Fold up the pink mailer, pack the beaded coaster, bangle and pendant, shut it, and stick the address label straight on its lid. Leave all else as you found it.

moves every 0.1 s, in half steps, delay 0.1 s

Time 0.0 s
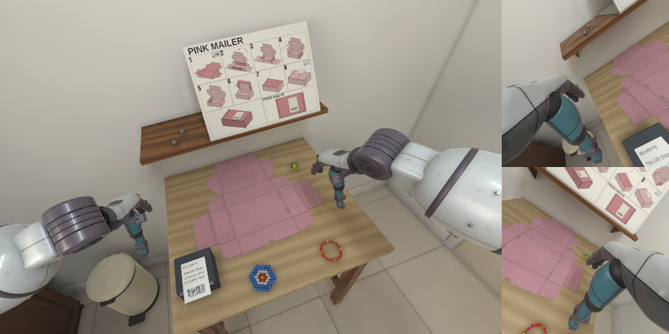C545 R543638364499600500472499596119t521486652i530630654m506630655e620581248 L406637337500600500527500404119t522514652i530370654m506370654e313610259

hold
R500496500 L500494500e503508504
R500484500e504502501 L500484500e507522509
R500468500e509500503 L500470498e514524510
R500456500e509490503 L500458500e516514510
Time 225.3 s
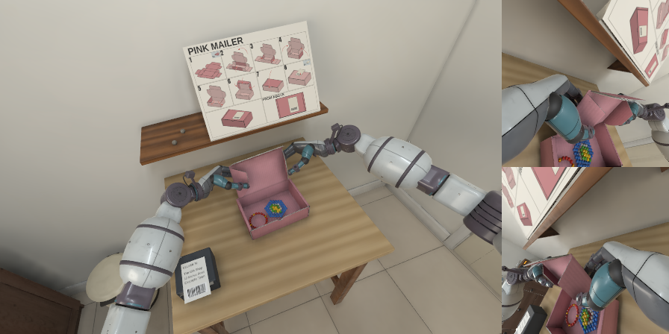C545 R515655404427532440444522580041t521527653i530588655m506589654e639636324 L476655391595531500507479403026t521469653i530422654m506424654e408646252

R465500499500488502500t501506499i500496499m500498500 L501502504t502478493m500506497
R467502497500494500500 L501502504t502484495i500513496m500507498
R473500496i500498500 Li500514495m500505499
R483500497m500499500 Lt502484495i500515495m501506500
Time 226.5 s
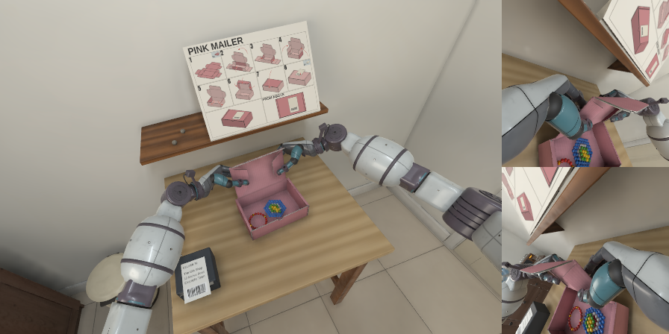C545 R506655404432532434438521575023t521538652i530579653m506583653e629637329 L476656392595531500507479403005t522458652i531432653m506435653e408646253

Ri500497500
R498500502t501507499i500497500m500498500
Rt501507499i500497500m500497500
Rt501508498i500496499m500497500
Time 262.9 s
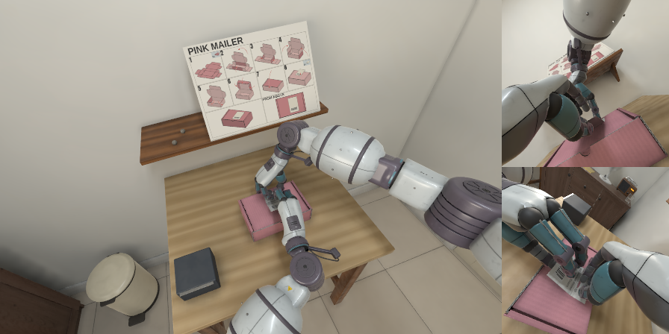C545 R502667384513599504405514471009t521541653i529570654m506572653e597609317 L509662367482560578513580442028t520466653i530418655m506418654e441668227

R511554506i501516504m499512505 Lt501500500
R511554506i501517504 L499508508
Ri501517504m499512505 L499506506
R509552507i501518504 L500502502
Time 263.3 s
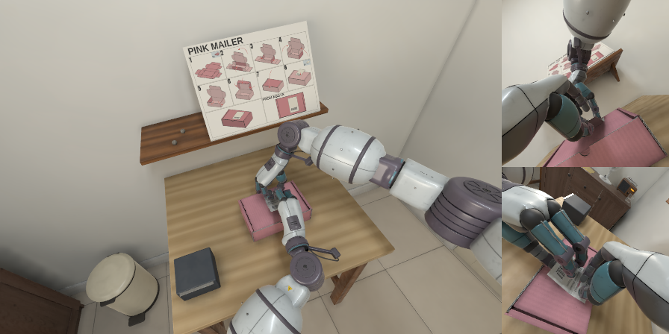C545 R502667384513599504405514470011t521541653i529571654m506574654e598609317 L510663367482560578513580442028t521467653i530418655m506418654e441668227

Ri501518504 L500500500
Ri501519504 L500504502
L499506504
Ri501519504m500511505 L499508504
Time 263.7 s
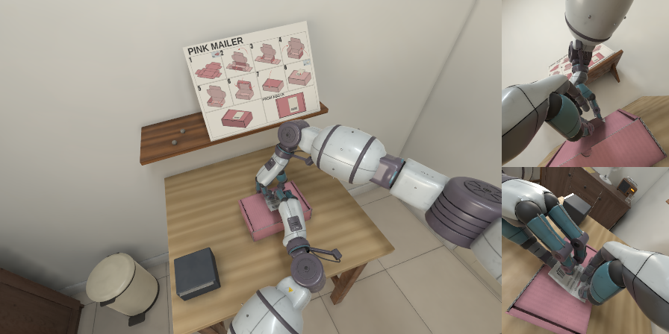C545 R502667384513599504405514470012t521541653i530572654m506575654e598609317 L510661366482560578513580442028t521467653i530418655m506418654e441668227

Ri501520504 L499506504
R507552505 L501506504
Ri501521504m499511505 L501506504
L501508504
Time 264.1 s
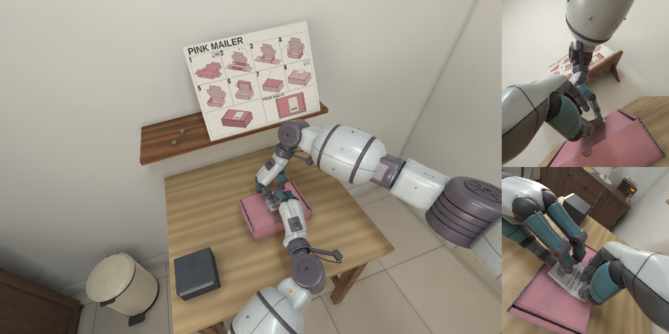C545 R503667384513599505406514470012t521541653i530572654m506575654e598609317 L510661365482560578513580442028t521467653i530418655m506418654e441668226

Ri501521504 L498508502
Ri501522504 L498506502
Rm499510505 L499506504
L499506504
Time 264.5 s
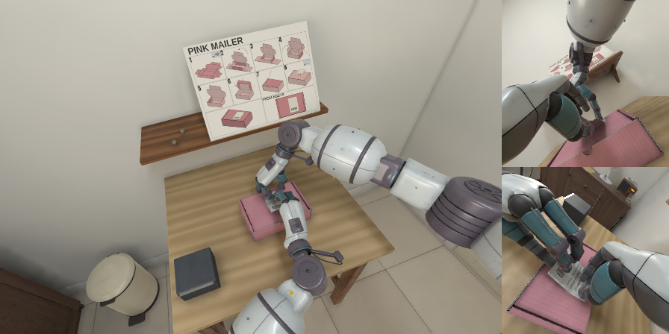C545 R503667384513599505406514470013t521541653i530573654m506576654e598609317 L511661364482560578513580442028t521467653i530418655m506418654e441669226

Ri501523504 L499508504
L499508504
L499508504
Ri501524503 L499506504
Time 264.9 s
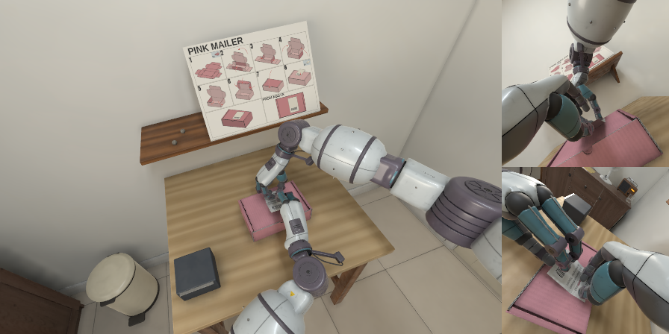C545 R503667384513599505406514470013t521541653i530573654m506576654e598609317 L511661363482560578513580442028t521467653i530418655m506418654e441669226

Rm499509505 L499506504
hold
Ri501523504
hold
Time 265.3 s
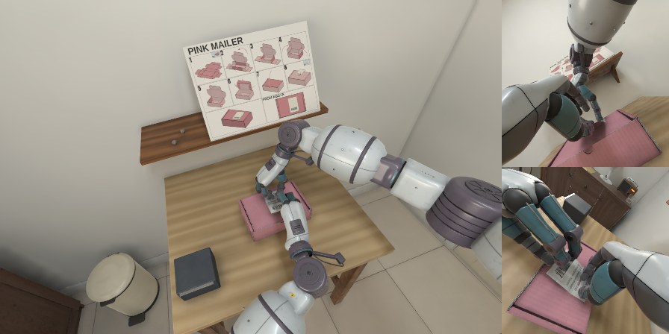C545 R503667384513599505406514470014t521541653i530575654m506575654e598609317 L511661363482560578513580442028t521467653i530418655m506418654e441669225

hold
hold
hold
L495508509
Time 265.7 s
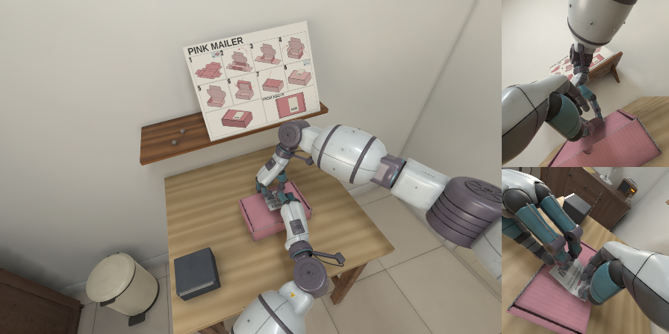C545 R503667384513599505406514470014t521541653i530576654m506576655e598609317 L511661363482560578513580442028t521467653i530418655m506418654e441669225

Ri501521504 L493508509
Rm499508505
hold
hold
R505552505i501521505 L499502494498502498500t500502500i500498500m500498500e489494498
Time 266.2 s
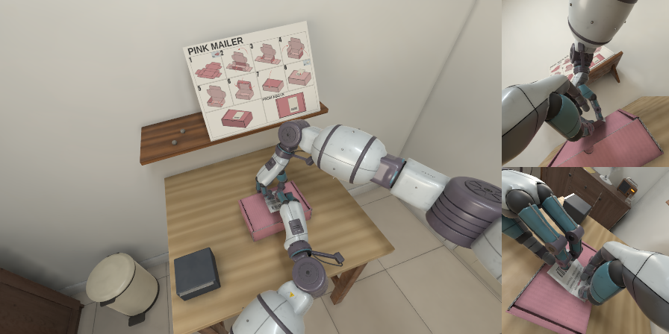C545 R503667384513599505406514470014t521541653i530575654m506575655e598609317 L510661363482560578513580442028t521467653i530418655m506418654e441669225

L503496481e487496492
Ri501521504 L509490470494496499500t500505500i500495500m500495500e499502496
R505554503 L511488468489492496500t500501500i500499500m500499500e510508500
R505552503m499508503 L481484473482496487500t500504500i500496500m500496500e487494494
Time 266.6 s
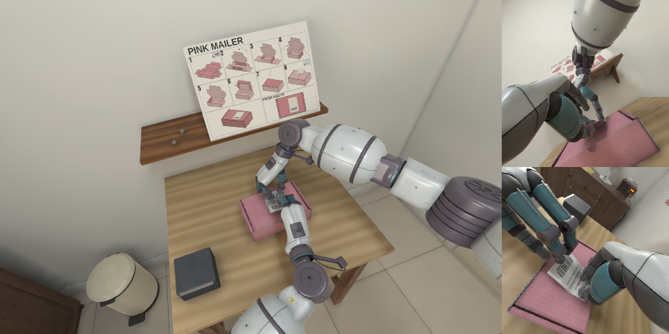C545 R503666384513599505406514470013t521541653i530575656m506575656e598609317 L511659358482561577514579440033t521469653i530415655m506415654e439669224

L446486476472502476500t500501500i500499500m500499500e451474481
L416486479465508469500t500505500i500495500m500496500e425456473
L410488482464510465500t500501500i500499500m500499500e416448469
L414496495467510461500t500503500i500497500m500497500
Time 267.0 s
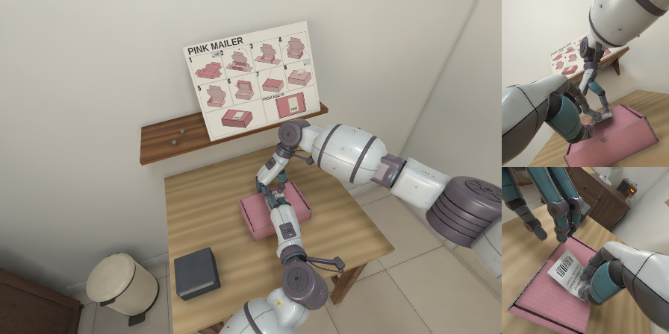C545 R503667384513599505406513470014t521541653i530575655m506576656e598609317 L503655351493576565524565428039t521472653i530412655m506412654e431664220

Rm500507502 L422506508471508458500i500498500
Ri501520502 L428516521475504455500
L432520529478502453500
R505550503 L432526533480502451500e468476479
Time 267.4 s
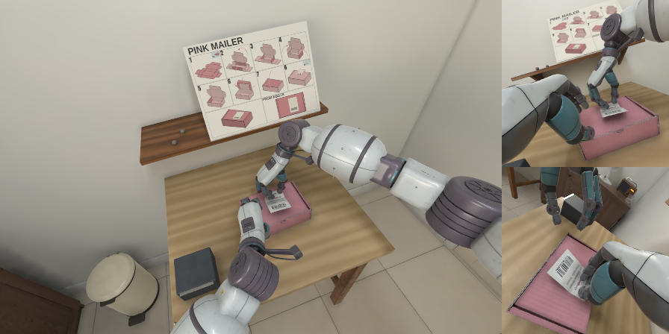C545 R503667384513599504405514470014t521541653i530575655m506576655e598609317 L488655349520585548535540415045t521474653i530409655m506409654e418656214

L434526533480502451500
Rm500506503 L434526531480502451500
Ri501519504 L436528530480502452500
L442530531483500456500
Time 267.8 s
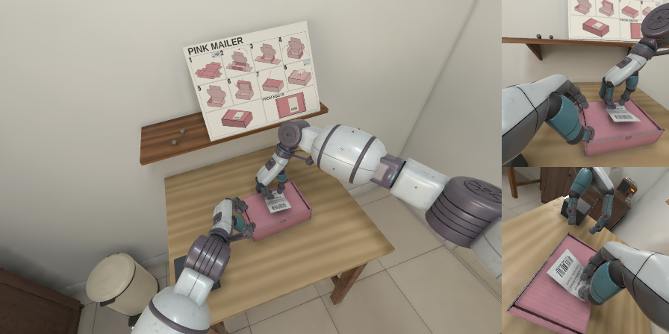C545 R503667384513599505406514470014t521541653i530576654m506576654e598609317 L477659354551578536543513411045t521475653i530409655m506409654e413652210

L458534531484500462500
L496538529490500477500
Ri500518504 L528542526496500490500
L533546517
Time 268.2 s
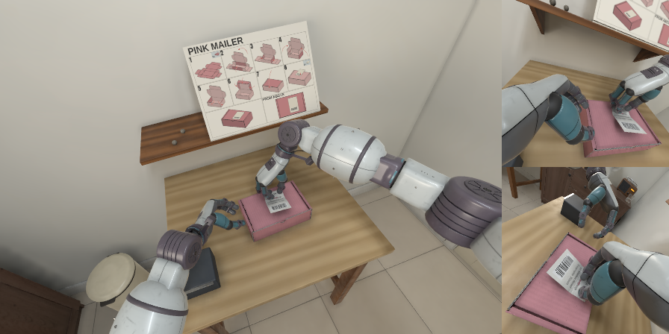C545 R503667384513599504406514470014t521541653i530576654m506576654e598609317 L470663359570566528543492410045t521475653i530409655m506409654e413651211

L518544511
Ri500518504m499505503 L501530508
L501520506
Lm500499501
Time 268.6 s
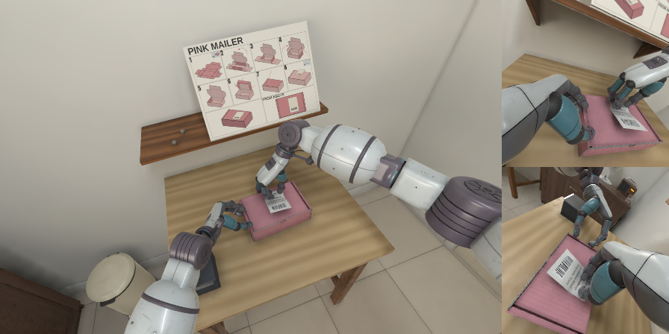C545 R503667384513599504406514470014t521541653i530575654m506576654e598609317 L474670360571565528543492410045t522475653i530409655m506410654e416655212

Lt499501500
Ri501518504m500505503
L501516508t498501500m499498501
L501520508
Ri501518504m500505503 L501524506
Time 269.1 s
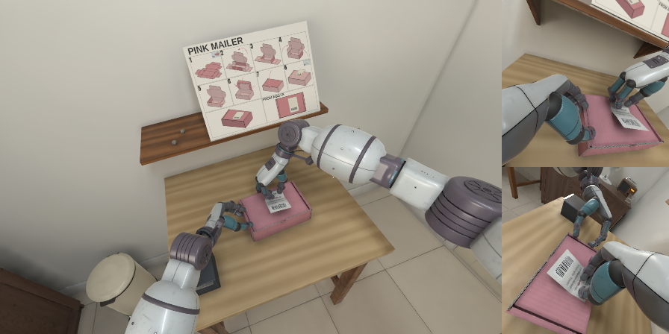C545 R503667384513599504406514470014t521541653i530575655m506575655e598609317 L474670360570565528543492410046t523475653i530409654m506410654e416655212

L501524506
L501526506t496500499
Lm501501499
Rm500504502 L503526508i498499500
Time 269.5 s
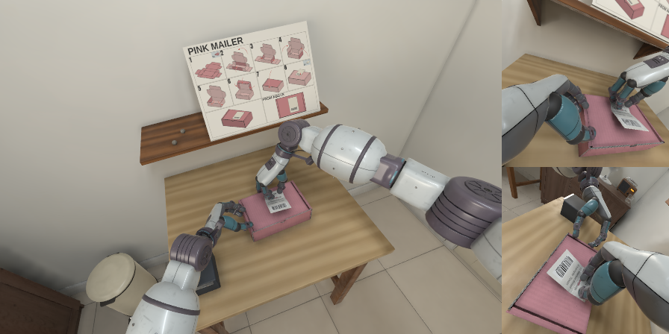C545 R503667384513599504405514470014t521541653i530575655m506575655e598609317 L474670360571565529544493410047t524476653i531410654m505408655e416656212

Ri501517503 Lt495499500i498499501
Lt494499500i498498501
Lt497497500i499500500m500501500
Lt498493499i499503500m500502500
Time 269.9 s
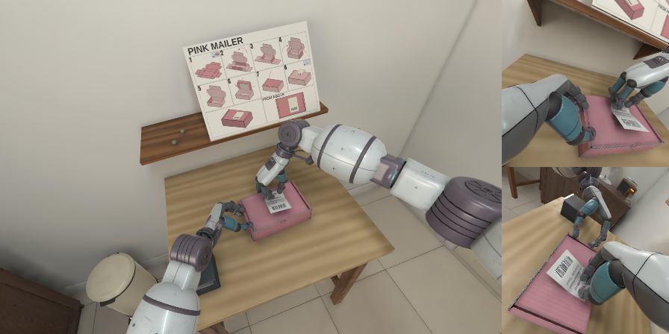C545 R503667384513599504405514470013t521541653i530575655m506575655e598609317 L474670360571564530544493410046t523476653i530410654m506409654e417656212

R508542499 L503528506t499493499
R511534490m500504501 L503530506t498495499i499502500m500501500
R511528482 Li499501500
R512526476 Lt497499500i499499500m500499500
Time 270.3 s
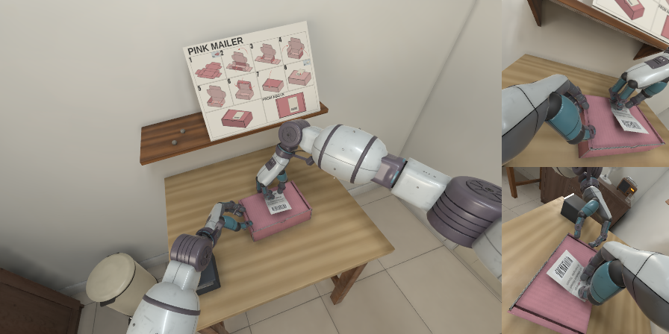C545 R503666384513599505405514471015t521541653i529576655m506576656e600609317 L474670361571564530544493410041t524473653i531412654m506411654e417656211

R510524476i502514502m500501500 Lt497500500
R510522476m500497499 Lt497501500i499498500
R509522478i502510501 Li499498501
R509520480i502507501m500497499
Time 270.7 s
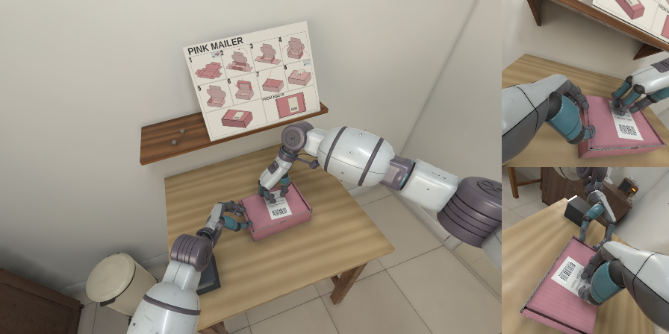C545 R505666379514599505405515471018t521541653i530581656m506578656e606610317 L474671361571564530544494410041t524472653i531412654m506410654e417656211

R509520478i502505500 Lm500499500
R509518478i501503500 L504526501t497502500
R509516480i501501500
R509516480i500500501
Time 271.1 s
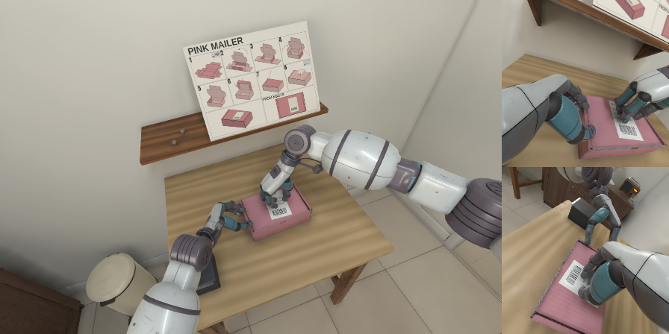C545 R507667374514599505406515471017t521541653i531582656m506575655e611611316 L474671361571564530544494410041t525473653i531413654m506409654e417656211

R509516478i500498501
R509516480i500499501
R508516487i500499500
hold
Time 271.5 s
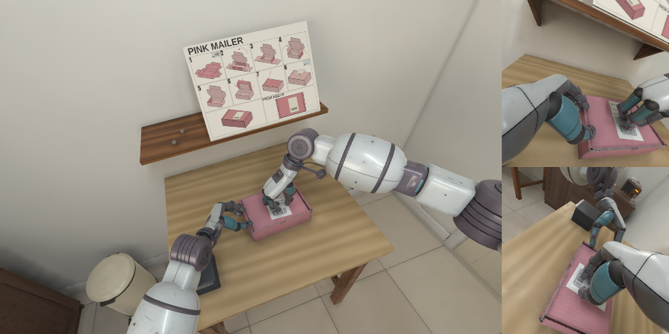C545 R508667370515599505406515471015t521541653i530578656m506575655e615612316 L474671361571564530544494410042t525473653i531413654m506409654e417656211

Ri501500500
Ri501500500
hold
R503504504t500497500i500504500m500503500 L500518498i499496500
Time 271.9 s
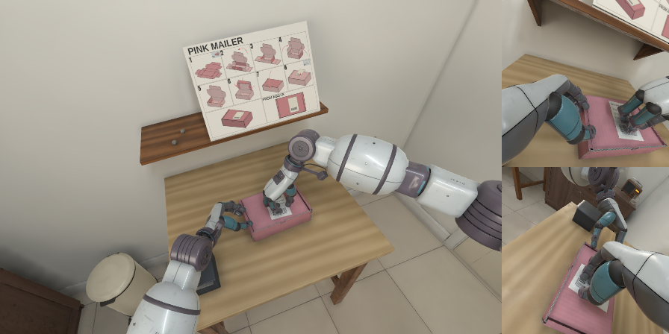C545 R509667369515599505406515471014t521541653i530576655m506575655e616613316 L474671361571564530544494410042t525473653i531413654m506409654e417656211

R507480505t500494500i499508500m500506500 L489500496t497502500m500499500
R511458506t500497500i499504500m500502500 L476480490t497504500i498495500m500498500
R523444506t500496500i499503500m500504500 L466460479t498505500i499494501m500497500
R541448506i500500499m500502500e533470501 L462446465
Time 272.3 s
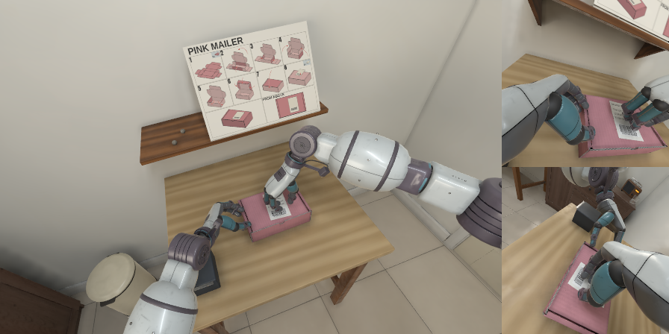C545 R510663370515599504406516470023t521537653i530582655m506579655e617611316 L472669360571565528543492410046t522475653i530410654m506408654e415655211

R564452510t500495500i500503500m500506500 L462442453t499504500i500496500m500496500
R581458514t500498500i500501500m500502500 L461444447i500498500m500498500
R588462517t500496500i500504500m500504499 L461446447t500504500i500496500m500496500
R586458519i500502500m500502500 L465454455
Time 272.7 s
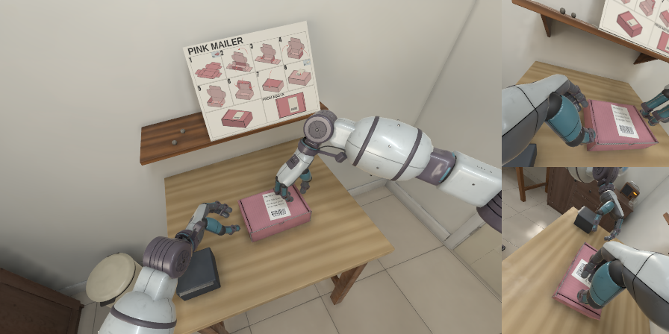C545 R522652372515599505406516470030t521533653i530583655m506584655e626606315 L463657351570565528544492410055t521480653i530404654m506404654e407649203

R584460517t500494500i500505500m500505500e553476490 L480476475i500498500
R571466513t500492500i500507500m500507500e545476491 L495494493
R540482508t500490500i500510500m500510500 Le496492501
R511498504t500490500i500510500m500510500
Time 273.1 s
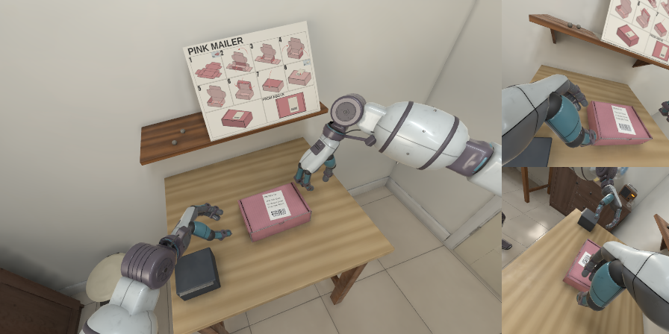C545 R539644375515599505406516470040t521528653i530588655m506588654e638601313 L459651345570565528543492410060t521482653i530402654m506402654e403645198

hold
hold
hold
hold
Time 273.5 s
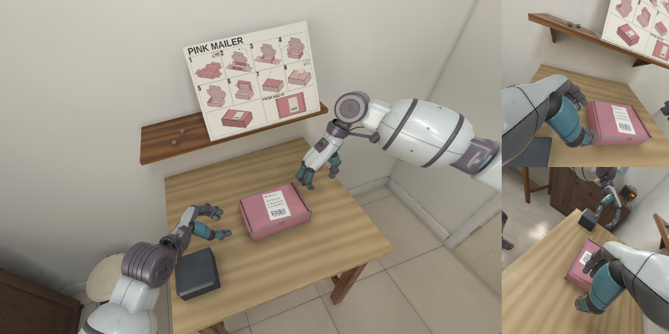C545 R541643376515599504406516470059t521518653i530598655m506598655e639601313 L459651345571565528543491410060t522482653i530402654m506402654e402644198

R502502500 L502498498
R502502500 L501496496
R502502500 L501496494
L501498496
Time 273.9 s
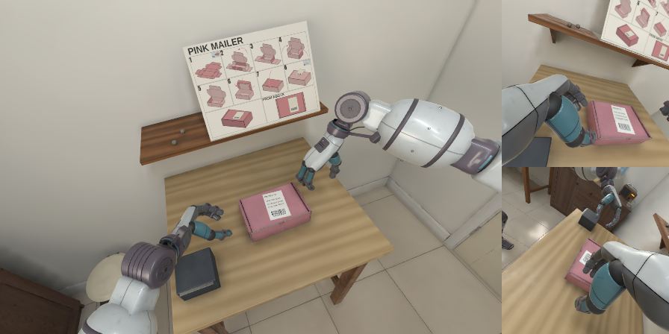C545 R541643376515599504406516470060t521518653i530598655m506598655e639601313 L459651345571565528543491410060t522482653i530402654m506402654e402644198

hold
hold
hold
hold
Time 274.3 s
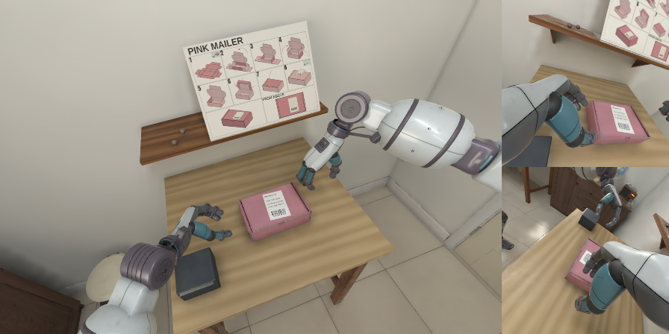C545 R541643376515599504406516470060t521518653i530598655m506598655e639601313 L459650344571565528543491410060t522482653i530402654m506402654e402644197

hold
hold
hold
hold
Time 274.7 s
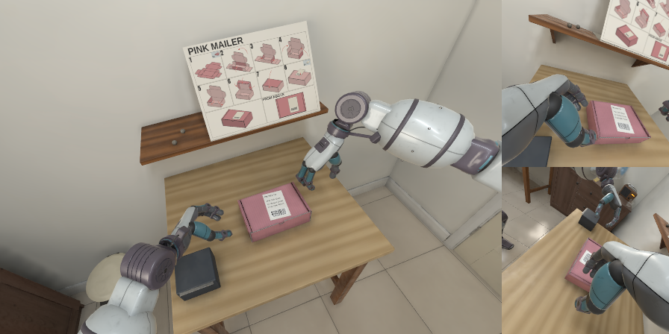C545 R541643376515599504406516470060t521518653i530598655m506598655e639601313 L459650344571565528543491410060t522482653i530402654m506402654e402644197

hold
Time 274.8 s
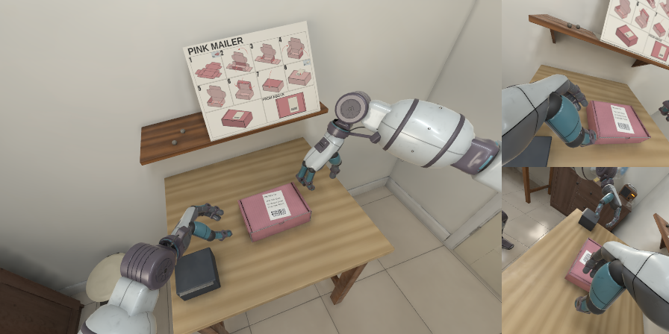C545 R541643376515599504406516470060t521518653i530598655m506598655e639601313 L459650344571565528543491410060t522482653i530402654m506402654e402644197

hold
hold
hold
hold
hold
hold
hold
hold
hold
hold
R502500500
done
